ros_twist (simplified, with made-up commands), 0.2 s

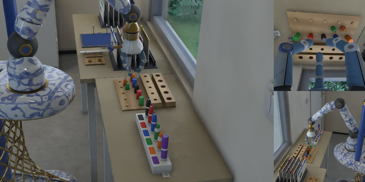R 436 209 125, 1 4 -100, 6 100 5, 35, tips 0 -25 146, 22 12 146, -22 13 147. Base. Camera 758 -1243 867, -18 85 -49, 98 22 3

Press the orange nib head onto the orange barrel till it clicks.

twist: {linear: {x: -0.101, y: 0.182, z: -0.072}, angular: {x: -0.10, y: 0.02, z: 0.03}}
gripper: {position: 0.035}
thumb: {thumb_x: 0.000, thumb_y: 0.000, thumb_z: 0.000}
index: {index_x: 0.000, index_y: 0.000, index_z: 0.000}
middle: {middle_x: 0.000, middle_y: 0.000, middle_z: 0.000}
cmd_vel: {linear: {x: 0.000, y: 0.000}, angular: {z: 0.00}}
